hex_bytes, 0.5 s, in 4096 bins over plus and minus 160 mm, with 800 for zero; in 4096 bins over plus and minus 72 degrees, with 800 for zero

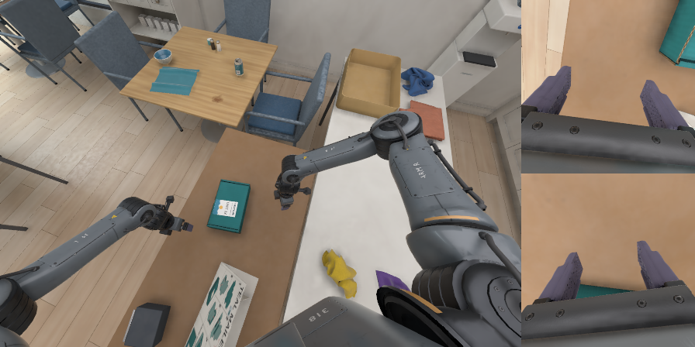R 104 806 232, 0 100 0, 17 0 -99, 75. L -365 810 111, 0 100 0, 98 0 -19, 94. Base. Camera 938, 0 91 42, 100 0 0

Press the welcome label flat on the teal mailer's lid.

8008008008008008000955EF5FE7DC80080080000D800800800
